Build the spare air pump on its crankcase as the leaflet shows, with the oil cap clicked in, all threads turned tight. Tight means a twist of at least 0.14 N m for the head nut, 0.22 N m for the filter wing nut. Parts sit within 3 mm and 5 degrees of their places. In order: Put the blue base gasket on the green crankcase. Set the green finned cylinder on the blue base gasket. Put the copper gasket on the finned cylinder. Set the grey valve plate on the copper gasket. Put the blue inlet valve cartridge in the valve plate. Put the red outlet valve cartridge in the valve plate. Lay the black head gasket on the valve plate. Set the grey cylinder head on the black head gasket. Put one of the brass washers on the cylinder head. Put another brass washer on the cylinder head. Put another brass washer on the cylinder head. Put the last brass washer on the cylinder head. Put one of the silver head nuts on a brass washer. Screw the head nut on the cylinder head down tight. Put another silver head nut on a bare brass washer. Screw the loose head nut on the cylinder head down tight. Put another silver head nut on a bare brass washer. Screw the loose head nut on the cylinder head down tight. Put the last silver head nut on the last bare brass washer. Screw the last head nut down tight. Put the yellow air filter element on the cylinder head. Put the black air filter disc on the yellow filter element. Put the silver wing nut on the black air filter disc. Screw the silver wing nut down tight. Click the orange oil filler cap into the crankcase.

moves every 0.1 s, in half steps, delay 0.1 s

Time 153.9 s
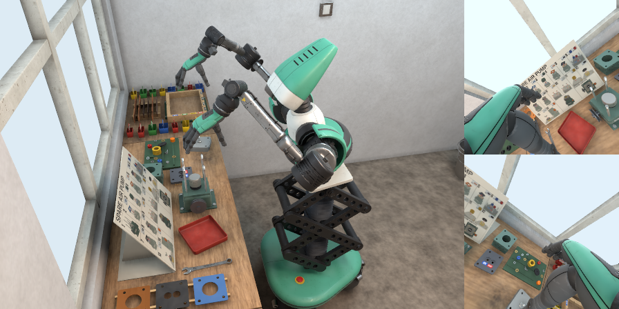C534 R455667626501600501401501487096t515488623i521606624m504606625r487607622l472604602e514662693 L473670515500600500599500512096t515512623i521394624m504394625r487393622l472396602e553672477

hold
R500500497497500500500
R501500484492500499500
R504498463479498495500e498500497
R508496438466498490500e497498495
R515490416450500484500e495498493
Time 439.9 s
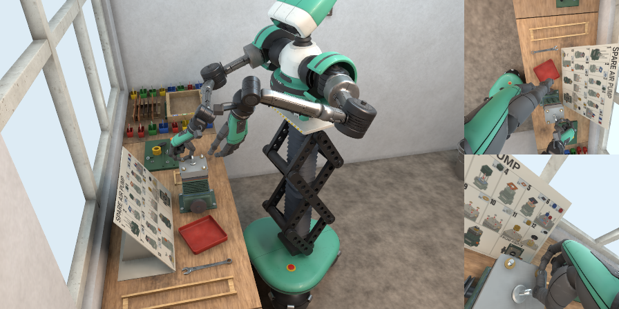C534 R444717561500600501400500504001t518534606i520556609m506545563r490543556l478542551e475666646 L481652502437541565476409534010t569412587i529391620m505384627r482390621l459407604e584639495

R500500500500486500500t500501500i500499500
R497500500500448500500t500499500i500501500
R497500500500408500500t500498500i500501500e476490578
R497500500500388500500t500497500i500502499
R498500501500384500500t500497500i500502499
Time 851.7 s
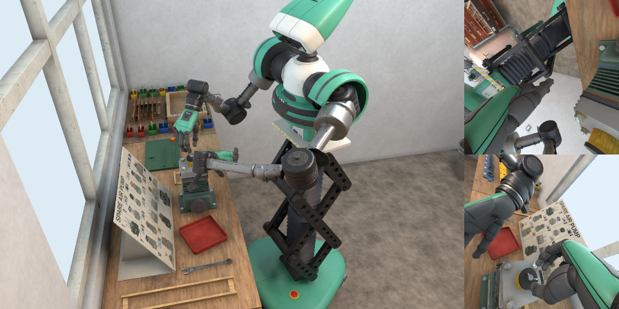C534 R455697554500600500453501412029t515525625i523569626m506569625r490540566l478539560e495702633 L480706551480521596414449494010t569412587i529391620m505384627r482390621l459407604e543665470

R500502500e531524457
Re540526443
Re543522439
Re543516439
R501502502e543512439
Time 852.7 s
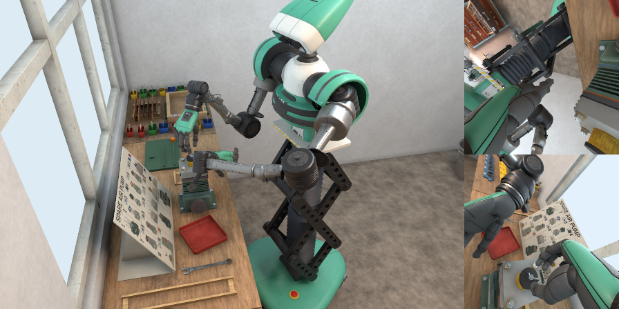C534 R455697554500600500455500410029t515525625i523569626m506569625r490540566l478539560e508709614 L480706551480521596414449494010t569412587i529391620m505384627r482390621l459407604e543665470

R497522500500478500500e480498541
R497524500500478500500e481498540
R499524498e488500535
R500522500e498502528
R501514502e501502516
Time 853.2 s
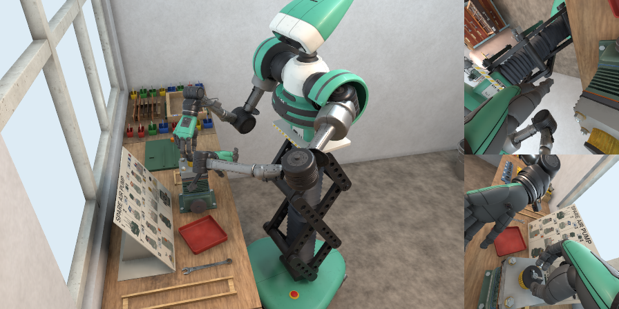C534 R455703554500600501468501405029t515525625i523569626m506569625r490540566l478539560e505708622 L480706551480521596414449494010t569412587i529391620m505384627r482390621l459407604e543665470

hold
R500500500
hold
R500500500500498500500t500504500i500497500m500497500
Rt500506500i500494500m500495500
Rt500506500m500495500
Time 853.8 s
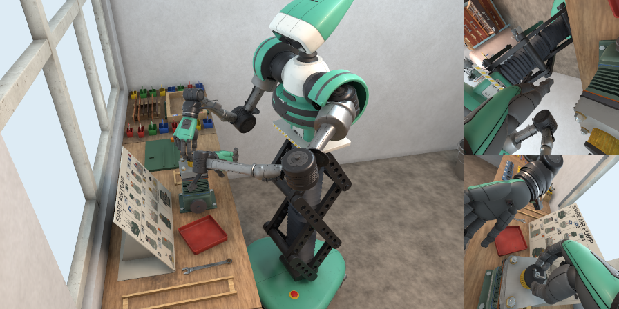C534 R455705554500600501469501405026t515526625i523568626m506567625r490540566l478539560e505709624 L480706551480521596414449494010t569412587i529391620m505384627r482390621l459407604e543665470

Rt500505500i500494500m500495500
Rt500505500i500494500m500495500
Rt500505500i500494500m500495500
Rt500505500i500494500m500495500
Rt500505500i500494500m500495500
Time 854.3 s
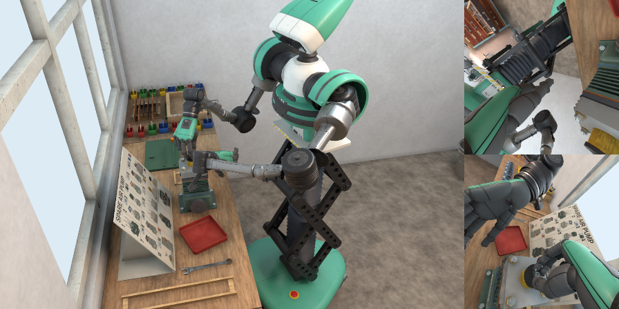C534 R455705554500600501469501405008t515535625i524558626m506559625r490540566l478539560e505709624 L480706551480521596414449494010t569412587i529391620m505384627r482390621l459407604e543665470

Rt500505500i500494500m500495500
Rt500500499i500498499m500495499
Rt500502499i500497499m500497500
Rt502521492i497488495m500493496r501500498l501500498
Rt505538481i495479491m499485491r501500497l501500497
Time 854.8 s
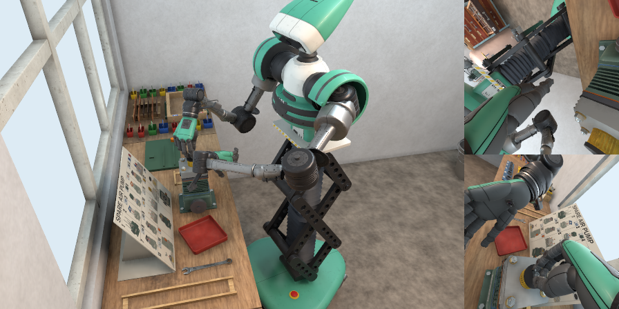C534 R455705554500600501469501405004t515536625i524556626m506554626r490540566l478539560e505708624 L480706551480521596414449493010t569412587i529391620m505384627r482390621l459407604e543665470

Rt507547470i493474486m498480486
R502500499500504500500t507540473i494474486r500500497l501500497
R502500499500516500500m498480487r500500497e501500512
R502500499497530500500l501500498e499500523
R502500499498536501500i494475487r500500497l500500498e497500527
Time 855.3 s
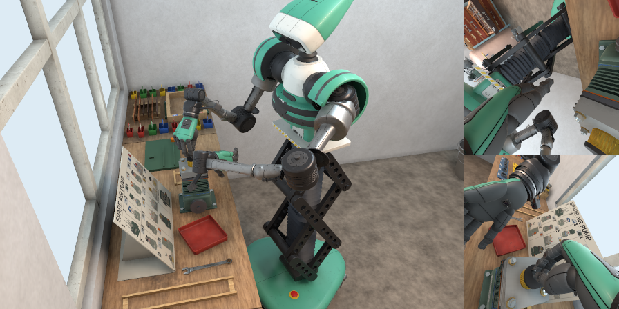C534 R455704554501600501458501409000t515544623i523553625m507552624r491540561l479539555e504708626 L480706551480521596414449494010t569412587i529391620m505384627r482390621l459407604e543665470

R502500499498538501500e496498522
R502500499498538501500t508540472i494476487r499500497l500500498
R502500499500538500500
R502500499500536500500r500501498l500501498e500502500
R502500499498536501500e491496508
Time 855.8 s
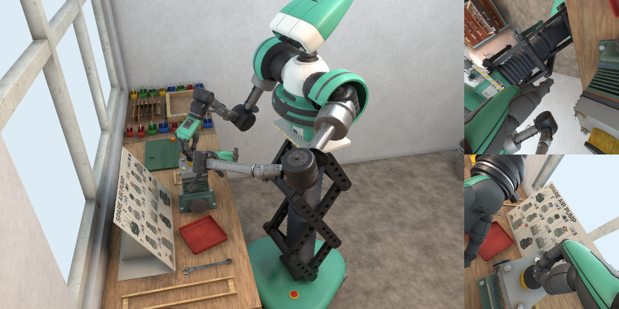C534 R455704554501600501430501429000t515544623i524552626m507552624r490540558l479540553e504708628 L480706551480521596414449494010t569412587i529391620m505384627r482390621l459407604e543665471

R503500498498538501500
R503500498498538501500r499501499l500501499
R502498496500538500500e494496492
R502498496500538500500e483490497
R502498496498536501500r500502499l500501499
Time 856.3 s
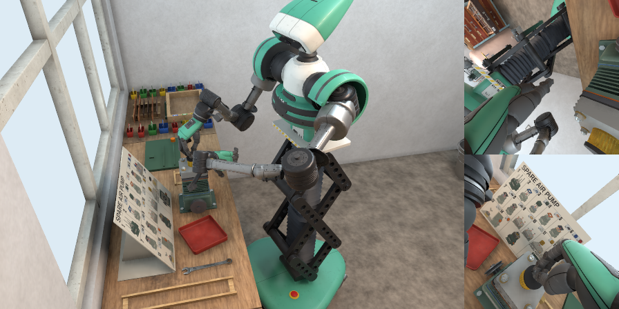C534 R455705554501600501409501458000t514544623i524552625m507552624r490541557l478541551e502707627 L480706551480521596414449494010t569412587i529391620m505384627r482390621l459407604e543665470

R504498495498534501500e489494488
R504498495500522500500
hold
hold
R504498495498514501500
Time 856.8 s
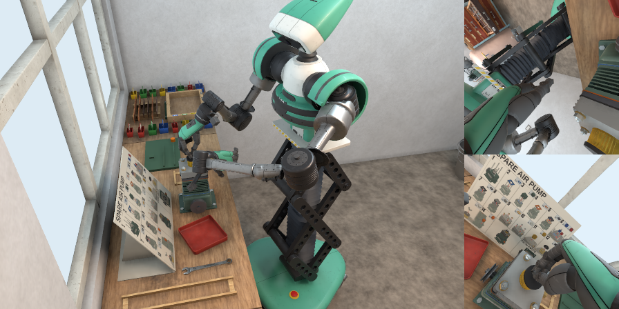C534 R455705554501600501404501473000t514544623i524552625m507552624r490543556l478542550e501706625 L480706552480521596414449494010t569412587i529391620m505384627r482390621l459407604e543665470

R503498493498530501500e494494485
R503498493498538501500
R503498493500534500500e511502463
R503500493500522500500
hold
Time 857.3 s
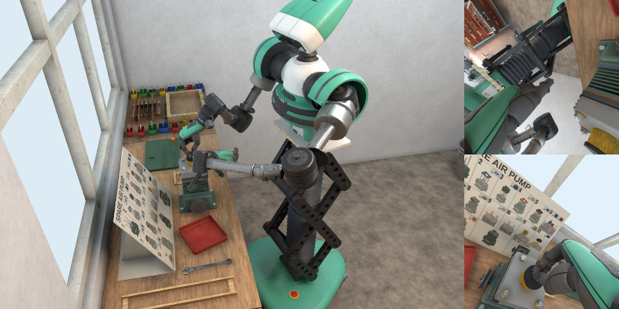C534 R455705554501600500400501500000t514544623i524552625m507552624r490543556l478542550e502706619 L480706552480521596414449494010t569412587i529391620m505384627r482390621l459407604e543665471

hold
R501498492498514501500e557518446
R503500493500528500500e581522420
R504500492500522500500
hold
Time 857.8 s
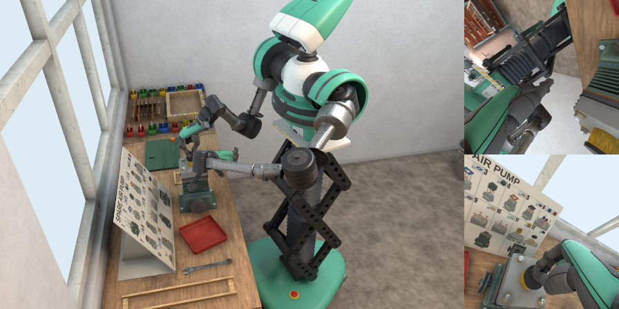C534 R455704554501600500401501515000t514544623i524552625m506552624r490543556l478542550e511709609 L480706552480521596414449494010t569412587i529391620m505384627r482390621l459407604e543665471

R503500493
hold
R503500493501496502500t506532482i495482491m498485491
R503500493501484502500t502512495i498494497m499494497
R503500493498468501500t500499500i500501500m500501500e485504535
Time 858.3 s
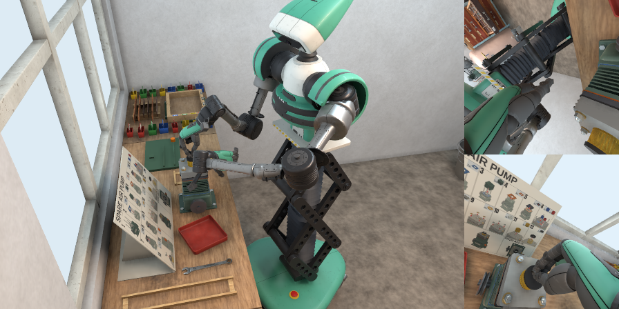C534 R455704554500600501401500511000t514544623i524553626m507552624r490543556l478542550e511709609 L480706552480521596414449494010t569412587i529391620m505384627r482390621l459407604e543665470

R503500493498454501500t500498500
R501500494498448501500t500497500i500500499m500502500e479502551
R502500496500454500500t500497500i500501499m500503500e472496551
R502496496500468500500t500492500i500504499m500507500r500499501l500499501e468490544
R503480498499484498500t501485501i499510499m500511500r500499502l501497503e464482525
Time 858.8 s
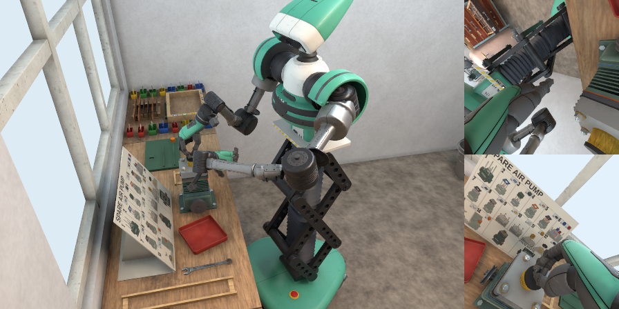C534 R455704553500600500403500476000t514542622i524557626m506555624r490543556l478542550e506709620 L480706551480521596414449493010t569412587i529391620m505384627r482390621l459407604e543665470

R502464499t501479502i499516499m500516501r500498506l500499504e458476510
R500456500500498500500t501487502i499513500m500511501r500499504l501498504e456472504
R498462501t500494501i500506501m500505501r500498504l501499505e461474503
R498476501i500500501r500498503e477484502
Ri500498500r500499503l500500503e493496500
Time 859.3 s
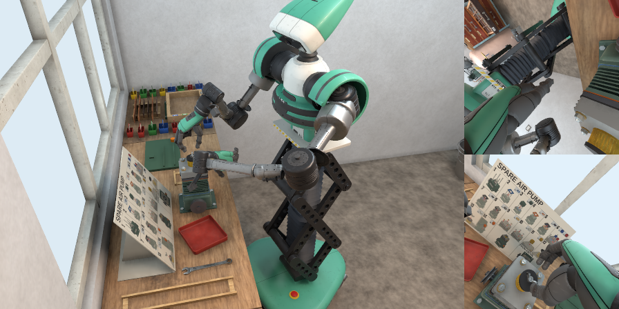C534 R455696553500600500404500471034t515523624i523572625m506570625r490540562l479539557e496703623 L480706551480521596414449493010t569412587i529391620m505384627r482390621l459407604e543665470

Rr500500502
Rr500500502l500500501
Rr500500501l500500501
Rt515506500i501511501m500505501r500500502
Rt540526492i503538496m500521504r500500516l500499506
Rt551546477i503560482m499549499r496525548l497508530
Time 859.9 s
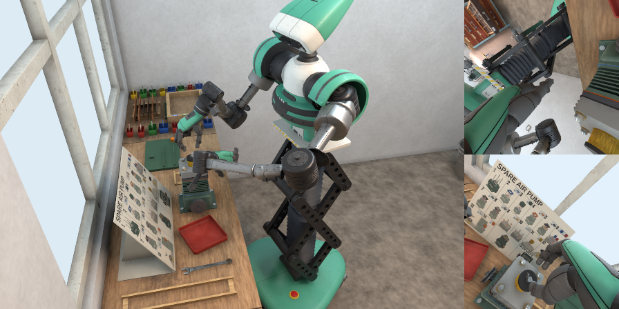C534 R455696553501600500404501471036t532530624i525584626m506577627r490539569l478538560e495702623 L480706551480521596414449494010t569412587i529391620m505384627r482390621l459407604e543665470

Rt536559461i502554476m498565485r493577548l487544544
Rt502560455i501535476m498554479r493598519l481575526
Rt489539469i500515487r496577488l482571499
Rt491517486i500505495m500511491l494539486
Rt496500501i496490510m500499500r500510491l499515488
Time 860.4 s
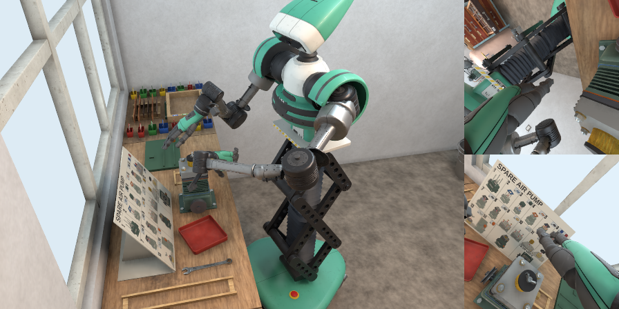C534 R455696553501600500404501471027t560602575i527641599m504647609r483638604l459615593e495702623 L480706551480521596414449494010t569412587i529391620m505384627r482390621l459407604e543665470

Rt498486510i490460526m499458517r501481512l502499501
Rt489472514i491427527m500412502r504434515l507462514
Rt477460508i495422514m502407465r506406483l515426497
Rt468457496m502441454r506426450l515429468
Rm502482468l505460457
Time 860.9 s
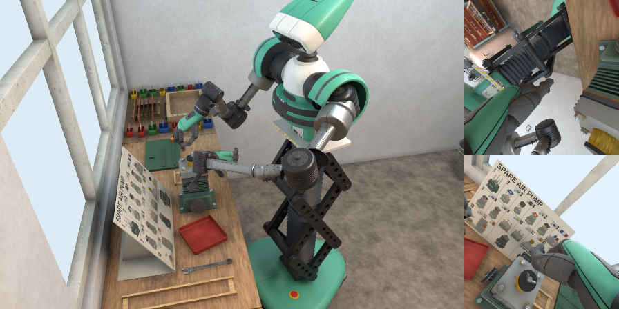C534 R455696553501600500404501471000t542570588i516564628m505550598r488556605l473561599e495702623 L480706551480521596414449494010t569412587i529391620m505384627r482390621l459407604e543665470

Rt486482496i499497499l505490474
Rt493493499m500499494r500499494l504500493
R498502501t497497498i500496499m500500495r500500498l501501496
R488510504500496500500i501496499m500500496
R477522506500492500500i501496499
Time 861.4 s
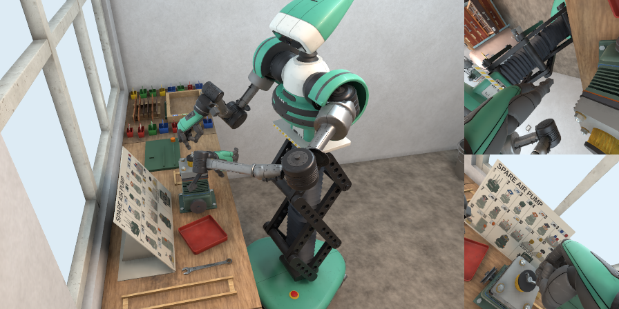C534 R455696553500600500404500471000t522545581i517551626m506543575r490540566l477539561e495702623 L480706551480521596414449494010t569412587i529391620m505384627r482390621l459407604e543665470

R479528505500492500500i500498499
R488528504i500499500
R496528501i500499500
R500524503
R502514510
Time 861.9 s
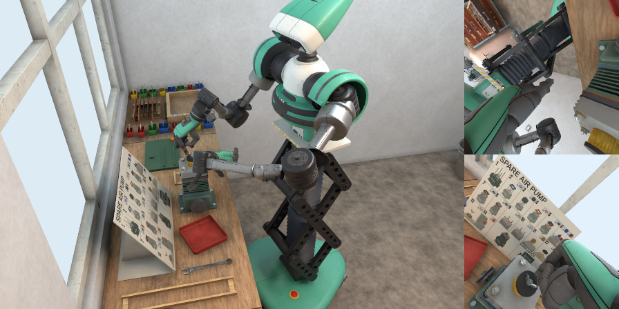C534 R451704554501600500406501467000t522545580i517548625m506543575r490540566l477539559e497704628 L480706551480521596414449494010t569412587i529391620m505384627r482390621l459407604e543665470

R505504518
R511500519
R517500517
R521498512
R523500506
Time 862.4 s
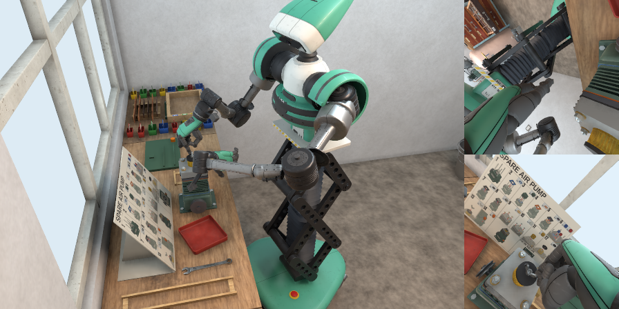C534 R454704559500600500406500467000t522545580i517550625m506543575r490540566l477539559e500706632 L480706551480521596414449494010t569412587i529391620m505384627r482390621l459407604e543665470

R525500497
R523500491
R520498484i501497499
R514498478i501496499
R506500474i501496499
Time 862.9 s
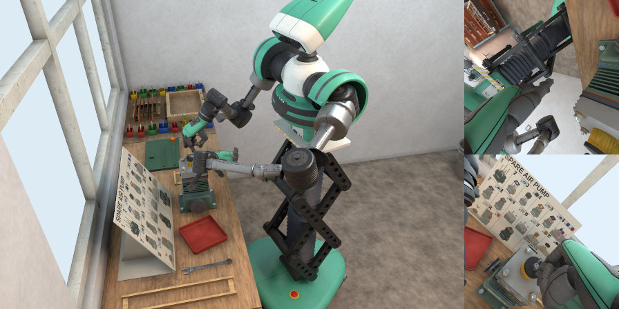C534 R459705556501600500406501467000t522545580i517549625m506543575r490540566l477539559e501706630 L480706552480521596414449494010t569412587i529391620m505384627r482390621l459407604e543665471

R501500473i500497499
R493500476
R485500479
R480500485
R476500490
